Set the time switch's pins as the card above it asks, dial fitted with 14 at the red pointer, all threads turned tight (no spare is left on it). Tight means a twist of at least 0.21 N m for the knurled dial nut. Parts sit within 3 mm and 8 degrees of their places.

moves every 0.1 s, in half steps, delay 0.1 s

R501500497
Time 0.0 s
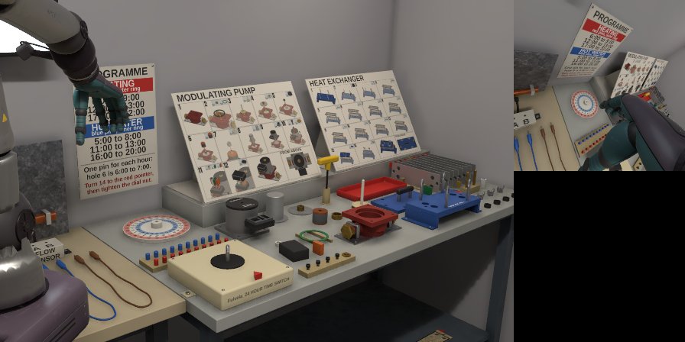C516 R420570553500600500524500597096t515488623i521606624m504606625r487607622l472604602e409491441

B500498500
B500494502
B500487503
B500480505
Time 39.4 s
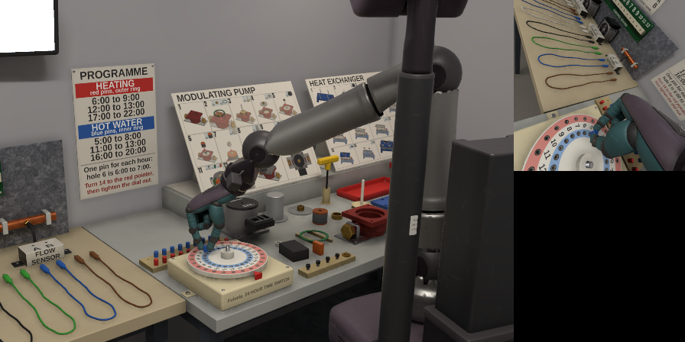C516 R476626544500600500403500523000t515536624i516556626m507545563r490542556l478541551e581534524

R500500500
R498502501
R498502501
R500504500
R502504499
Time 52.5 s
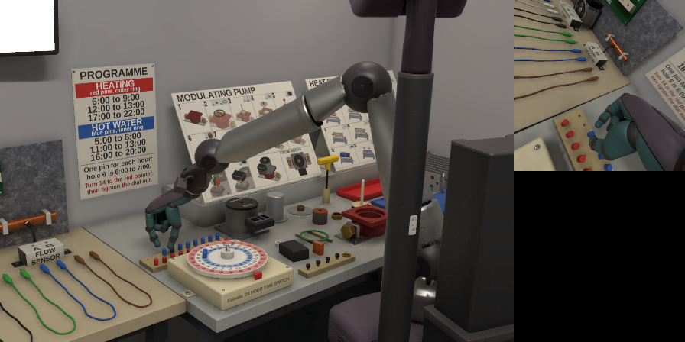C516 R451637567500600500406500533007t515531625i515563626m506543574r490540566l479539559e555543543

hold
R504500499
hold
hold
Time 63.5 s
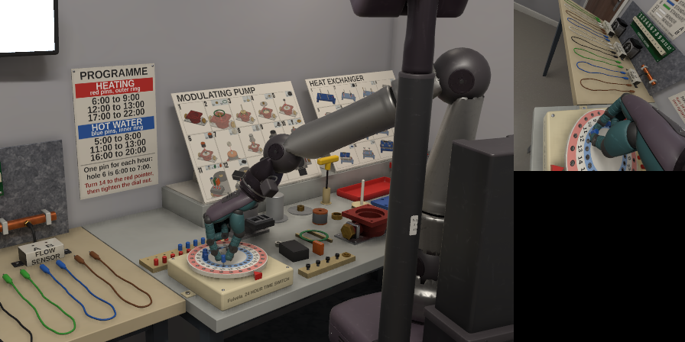C516 R486626531499600500400499499000t515537624i516556626m506545563r490542556l478541551e590534514

R503504501
R503504501
R503504501
R503506501
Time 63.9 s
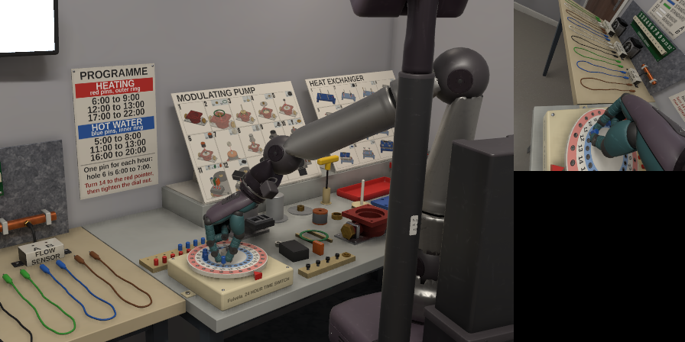C516 R486627532499600500400499499000t515537624i516556626m506545563r490542556l478541551e590534515

R502506499
R502506499
R502506499
hold
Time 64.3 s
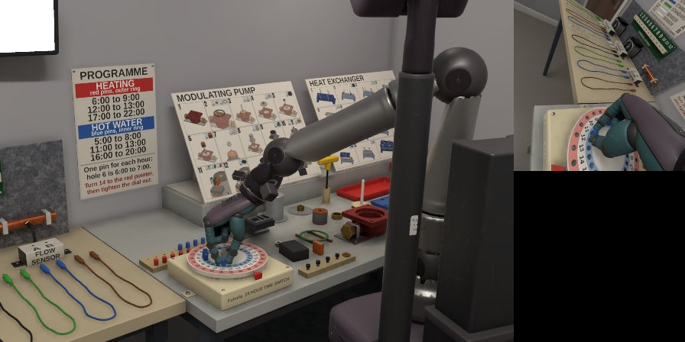C516 R486628532499600500400499499000t515537624i516556626m506545563r490542556l478541551e589534515

hold
hold
Rt501509498i501491497r500501499
Rt500503499i500497499r500501500
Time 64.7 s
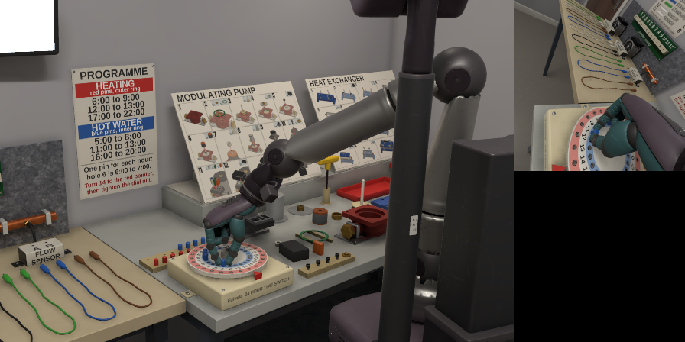C516 R486629532499600500400499499000t515537624i516556626m506545563r490542556l478541551e589534516

Rt500499500i500501500r500499500
Rt500497500i500503500r500499500
Rt500495500i499505500
hold
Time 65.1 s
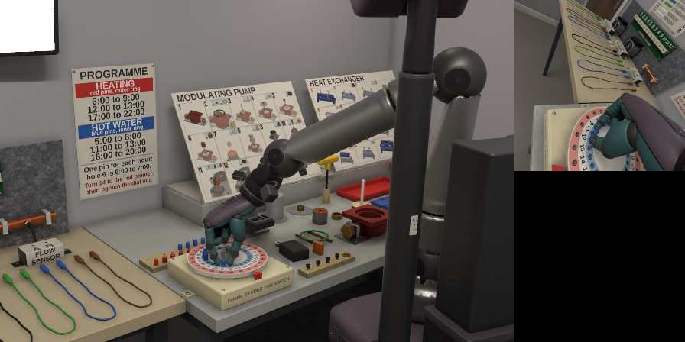C516 R486629532499600500400499499003t515534624i516559626m506545563r490542556l478541551e589534516

Rt500498500i499504500m500499503r500499502l500499501
Ri500502500m500499504r500499506l500499503
R502498499m500499508
R502486499l501499506
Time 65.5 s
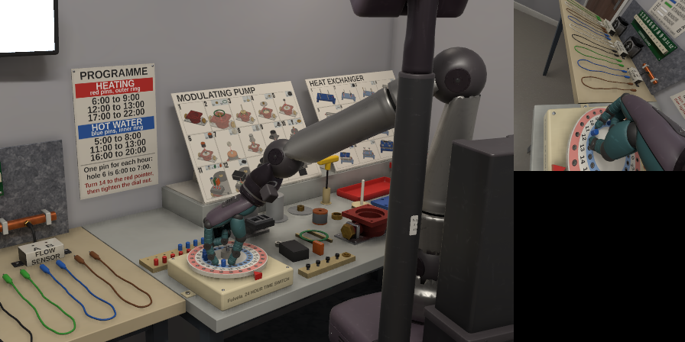C516 R486629532499600500400499499008t515531624i515563626m506544566r491541560l478540553e589534516

R501470502i500499500r500500502l501499504
R493452515500506500500m500500502r500500502l500500503
R484444532499512498500m500500502l500500502
R465454560499518498500m500500502r499500502
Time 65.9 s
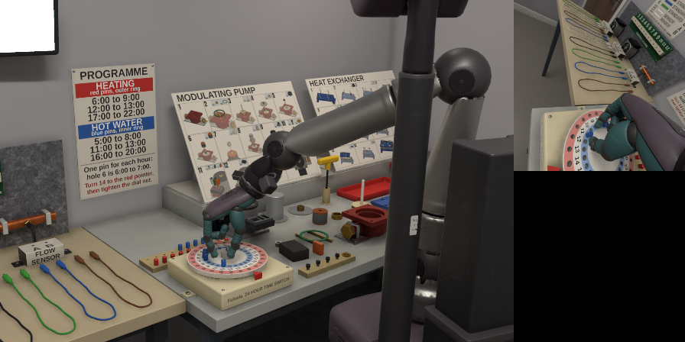C516 R486624533499600500400499501007t515531624i515563626m506544571r491541563l478539558e590534514

R448474583500520500500m500500502r499500502
R438490602500520500500m500500502r500500502
R435498607500520500500
R433498608500520500500
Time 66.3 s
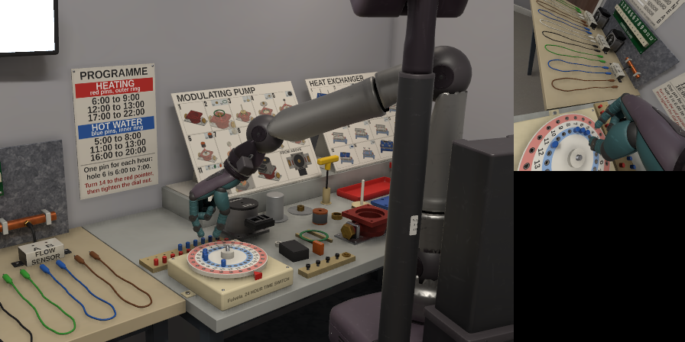C516 R477619547500600500401500512007t515531624i515563626m507543574r490541566l478539559e584534521

R435502607501520502500
R434510604503520501500
R440526597503520501500
R454554577502520499500
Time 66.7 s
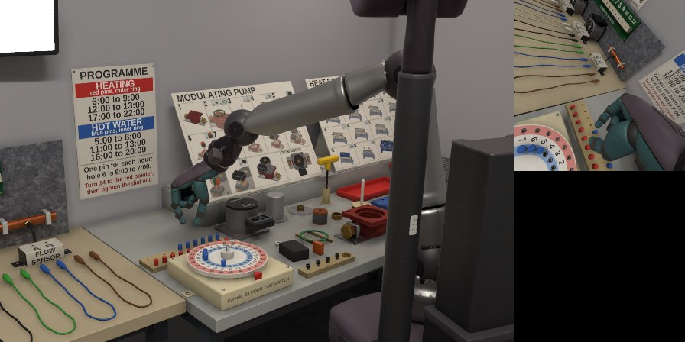C516 R465620565500600500403500524007t515531624i515563626m507543574r490541566l478539559e573536535

R470580552500520500500
R486586525501520502500
R496576508501518502500
R500552500503514501500
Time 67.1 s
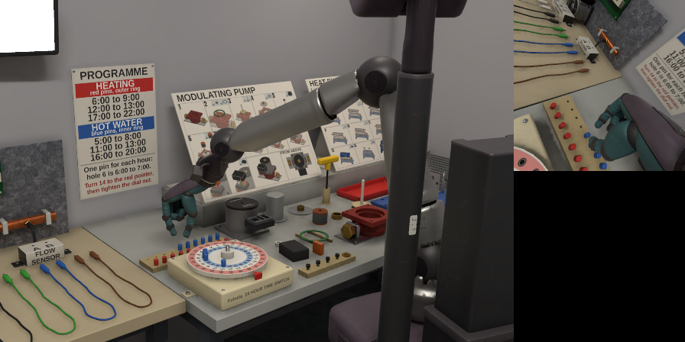C516 R459633574500600499407501535007t515531624i515563626m507543574r490541566l478539559e562541542

R504532499
R502514499
R504506499500500500500
R502500499
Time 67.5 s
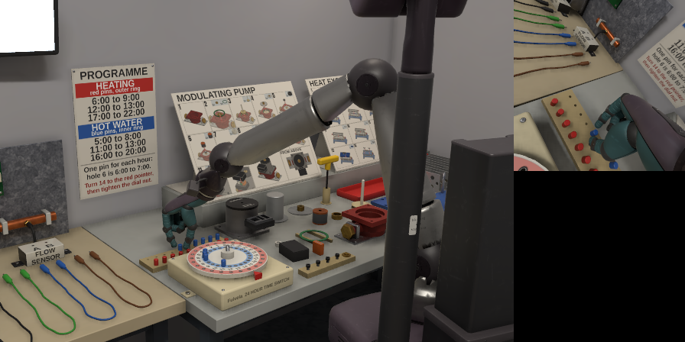C516 R459639574500600500408500540007t515531624i515563626m507543574r490541566l478539559e558542541

hold
hold
Rt500505500i501493500
hold
Rt500505500i501492499
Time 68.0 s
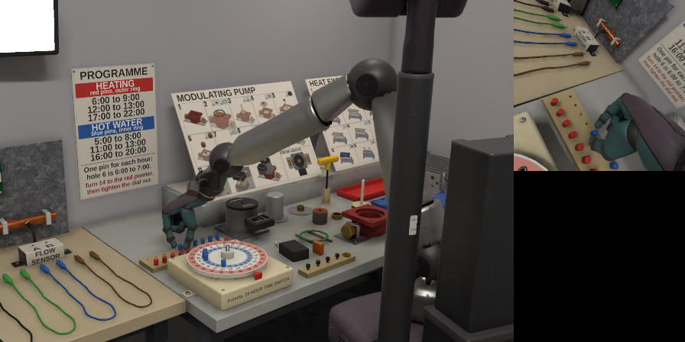C516 R459639574500600500408500540007t515531624i515562626m507543574r490541566l478539559e558542541

Ri500494499
Rt501505498i501494498m500500499
Rt501509497i502491497m500500497r500500498l500500498
R504496499t501513495i502488495r500500497l501500497
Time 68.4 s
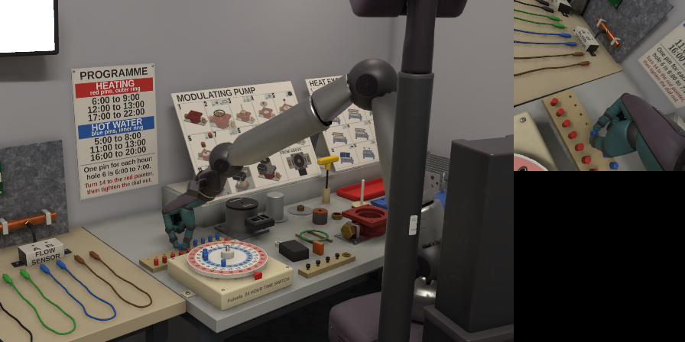C516 R459639574500600500408500540000t515534625i516556626m507543574r490541566l478539559e558542541

R504486499t501512496m500500497
R504470499500502500500t501512496i502488495m500500497r500500497l501501497
R502446499500514500500m500500497r500500497
R503428497500528500500m500500497l500500498
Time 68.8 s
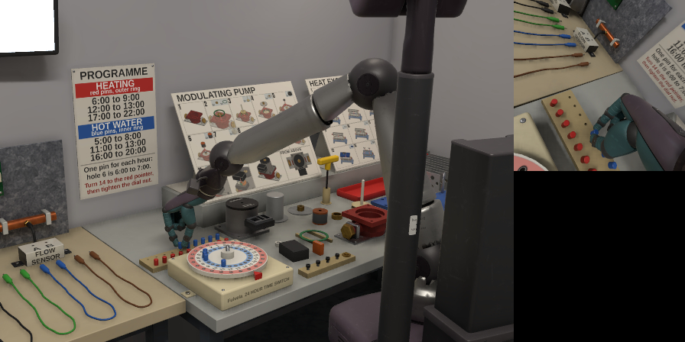C516 R459637574500600500408500540000t515536624i516555626m507544570r490541563l479540556e559541541

R510410486501540502500m500500497r500500497l500500498
R521406471500544500500
R540422447500544500500i501488496m500500497r500501497l500501498
R555446429500544500500
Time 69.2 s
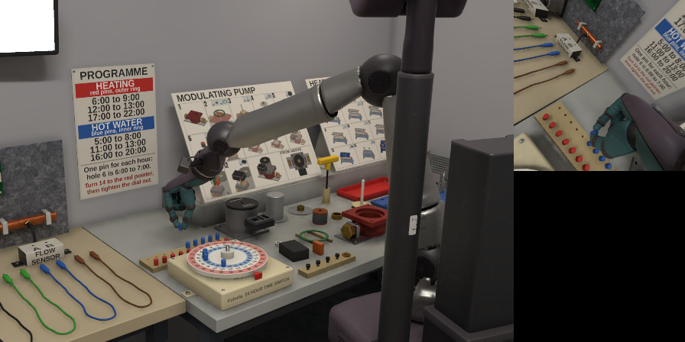C516 R460624572500600500418500557000t515536624i517555625m507544567r490541559l479540553e562538532

R566474414500544500500
R568488408500544500500m500501498r499501499l500501499
R569498404502544499500
R569500404502544499500
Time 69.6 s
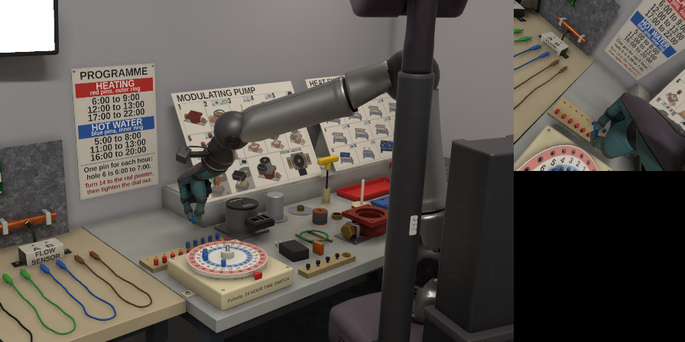C516 R470617559500600499435500576000t515536624i516556626m507544564r490542557l479541552e572535523

R569500404500544500500r500501499
R570502406500544500500
R566512409499544498500
R560526420499544498500
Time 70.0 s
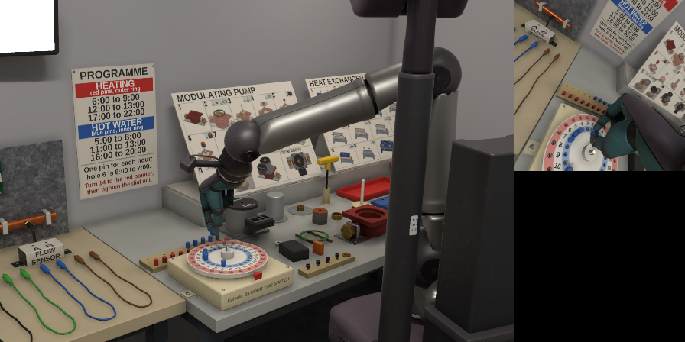C516 R482617543499600500457499590000t515536624i516556626m507545563r490543556l478542551e580534519

R541540444499544498500
R524550468499542498500
R508542488499530498500
R503528497
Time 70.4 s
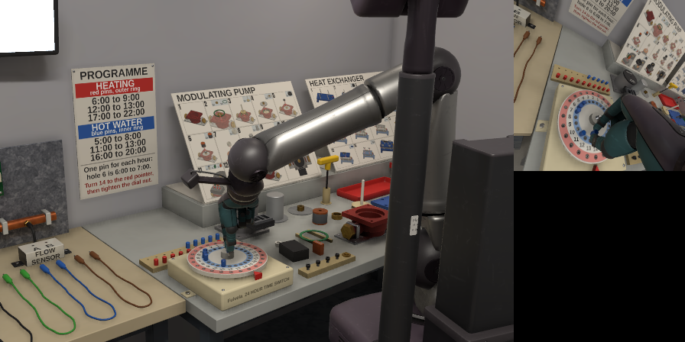C516 R490622532499600501482499598000t515536624i516556626m507545563r490543556l478542551e577534519

hold
hold
hold
hold
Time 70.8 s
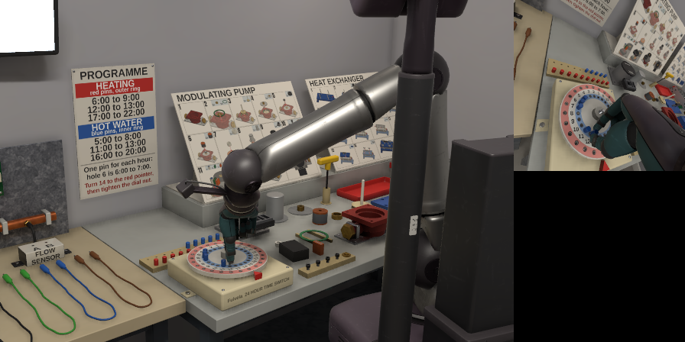C516 R490626531500600500489500599000t515536624i516556626m507545563r490543556l478542551e574535519

R503500501
R501502504
R501504504
R501506502
R503506501
R502506499
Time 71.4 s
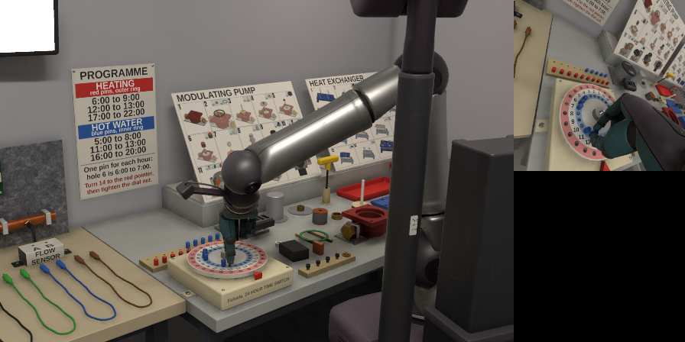C516 R490627532500600500489500599000t515536624i516556626m507545563r490543556l478542551e573535519

R502504499
R502506499
R503506501
R503506501
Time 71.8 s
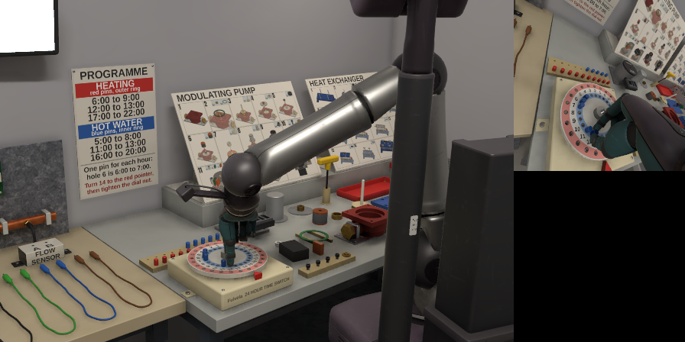C516 R490628532500600500488500599000t515536624i516556626m507545563r490543556l478542551e573535519

R503504501
hold
R502502499
hold
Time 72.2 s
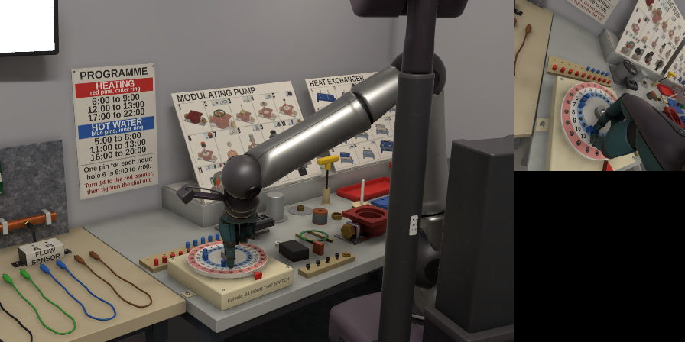C516 R490629532500600500488500599000t515536624i516555626m507545563r490543556l478542551e572535519

hold
R503498501
hold
hold
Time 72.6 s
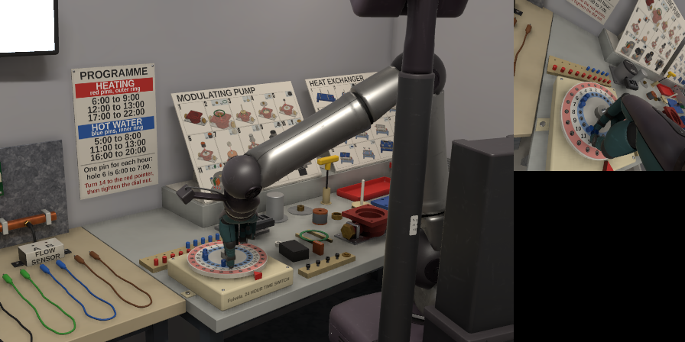C516 R490629532500600500488500599000t515536624i516555626m507545563r490543556l478542551e572535519

R502500499
hold
hold
Rt501508498i501491497
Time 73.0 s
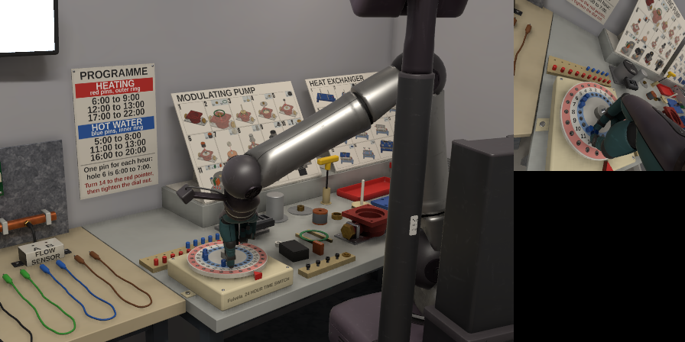C516 R490629532500600500489500599000t515536624i516556626m507545563r490543556l478542551e572535519

Rt500502499i500497499
Rt500499500i500501500
Rt500497500i499504500
Rt500496500i499505500
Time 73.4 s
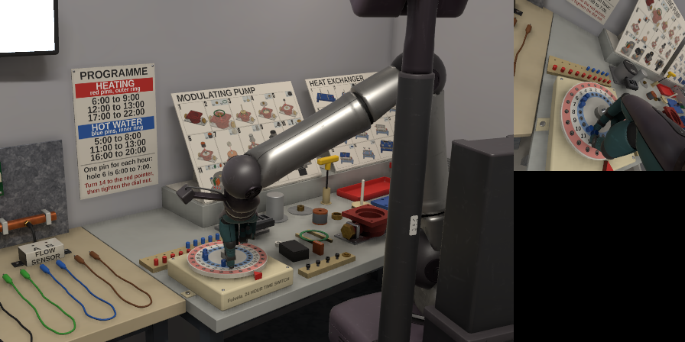C516 R490629532500600500488500599001t515534624i516556626m507545563r490543556l478542551e572535519

hold
Rt500499500i499504500m500500502r500498502l500499501
Ri500503500
R503496501r500499502l500499501
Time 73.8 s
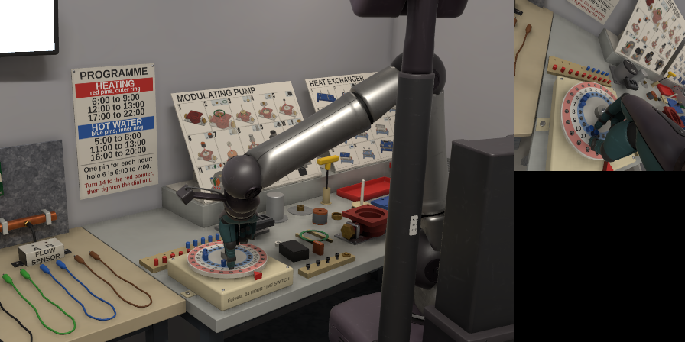C516 R490629532500600500488500599007t514531624i515561626m507545563r490542557l478541551e572535519

R503484501m500499503r500500503l500500502
R500468504500498500500m500499505r500500504l500500503
R491450516500484500500m500501504r500499503l501499502
R479444536500468500500m499501504r500498503l501498503
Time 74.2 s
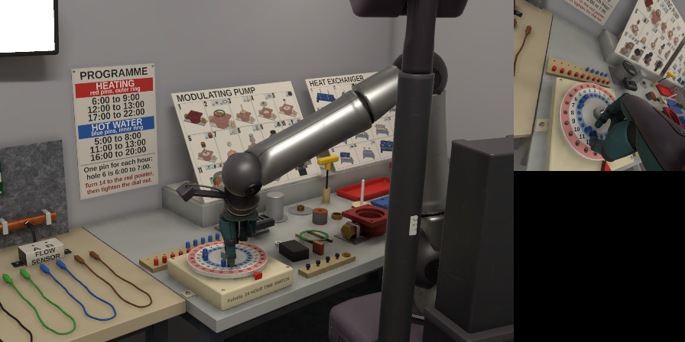C516 R490627532500600500488500599007t515531624i516563626m507544568r490541560l478541554e574535519

R463456567498456501500r500499503l501498503
R451476593500452500500m500500502
R440492608501452502500m500500502r500500502l500500502
R436496614501452502500r500501502
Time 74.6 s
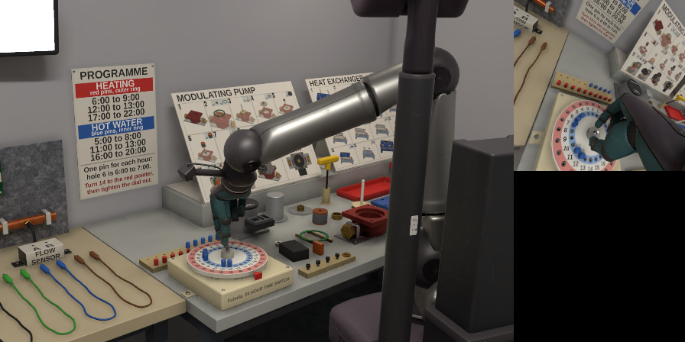C516 R484619541500600500467501594008t515531624i516563626m506545571r490539564l479538557e578534519

R436498615501452502500l500500501
R436500615501450502500m500499501l500500501
R438510615501450502500i500499499
R441526605501452502500m500499501
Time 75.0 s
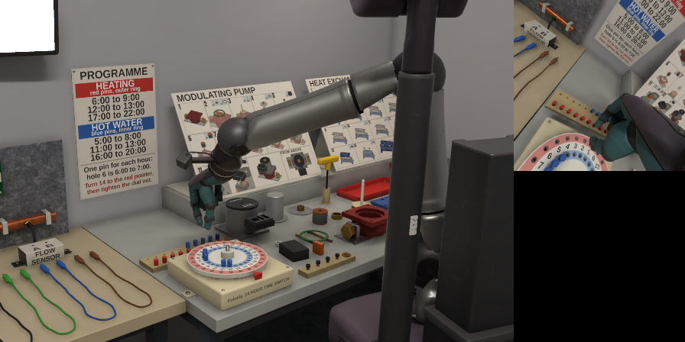C516 R474619558501600500445501583008t515531624i516563626m506545573r490540566l478538559e572535523

R452558584501452502500
R468582557499452503500
R485590529499452503500
R496578512499456503500
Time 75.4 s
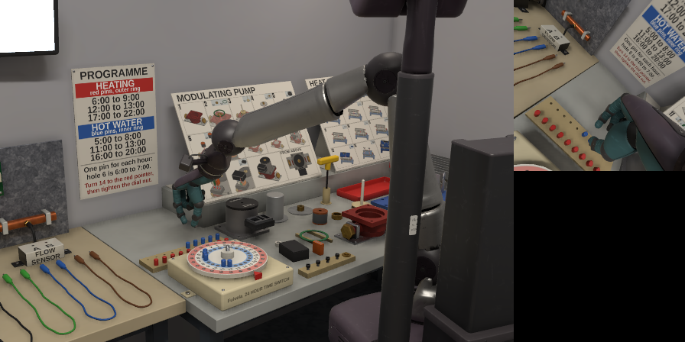C516 R464627576501600500421501561007t515531624i516562625m506544574r490540566l478539559e563538532

R503554501501470502500
R504532499
R503514497500494500500
hold
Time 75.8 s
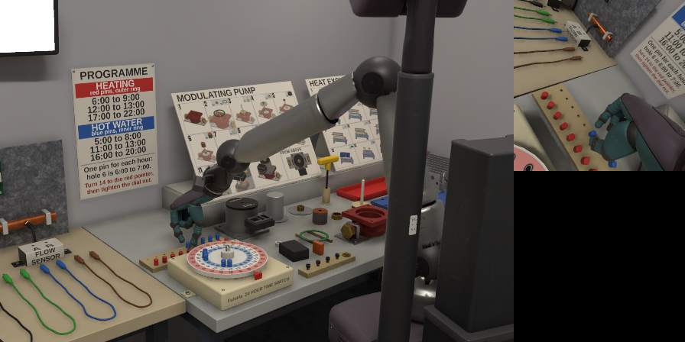C516 R463638578500600500410500544007t515531624i516562625m506543574r490540566l478539559e560541541

hold
hold
Rt501504500i500497500
hold
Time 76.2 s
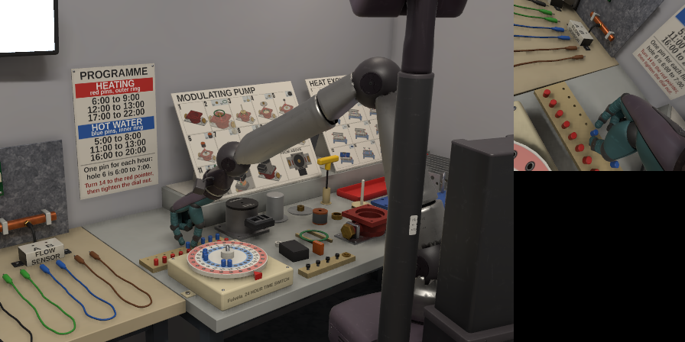C516 R463639578500600500410500543007t515531624i516562625m506543574r490540566l478539559e560541542

Rt500504500
Rt500504500i500497500
Rt500504500
Rt500499500
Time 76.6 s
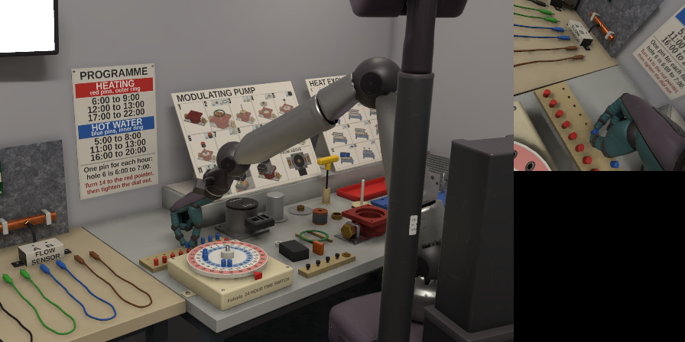C516 R463639578500600500410500543000t515536624i516559625m506543574r490540566l478539559e560541542

Rt500503499i500497499
Rt501508497i501493497m500500497r500500497l501501498
Rt501512496i501491497l501501497
Rm500500497r500500497e493498488
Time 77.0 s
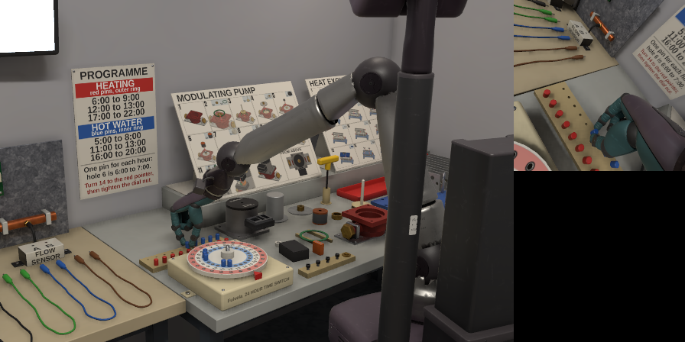C516 R463639578500600500410500543000t515537624i516557625m506544572r490540565l479539558e560541542

Rm500500497r500500497l501500498e488498479
Rm500500497r500500497l500500498e486498473
R502496499i501491497m500500497r500500497l500500498
R502484499e496496478
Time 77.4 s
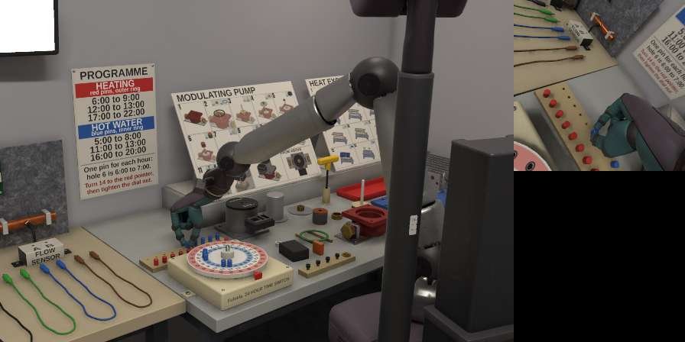C516 R463639578500600500410500543000t515537624i516558625m506544569r490540561l479540555e559541539

R502470499i502491497m500500497r500501497l500501498
R503444497501498502500
R504422494501494502500
R519404482500492500500m500500497r499501498l500501498
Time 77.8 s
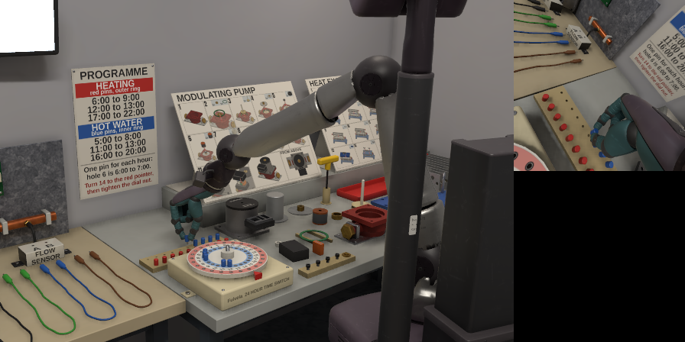C516 R463633577500600500410500543000t515538624i517558625m506544566r490541558l479540553e559540536

R537402463500490500500
R560424437500490500500
R578456418500490500500t502510497m500501499r500501499
R589484405500490500500
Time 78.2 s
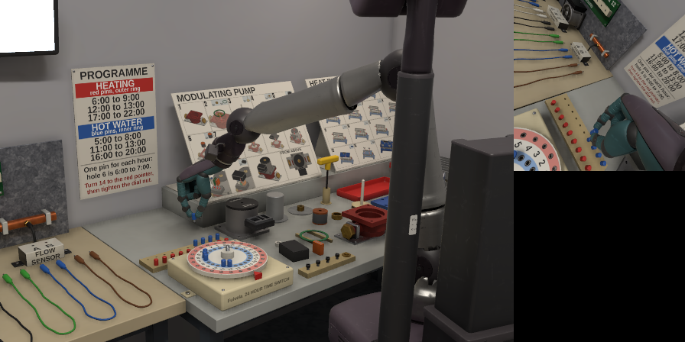C516 R470618571500600500407500537000t515538624i517558625m506544563r490542556l478541551e570536530

R591494400500488500500
R591498400500488500500
R592500402499490498500
R589508405499490498500
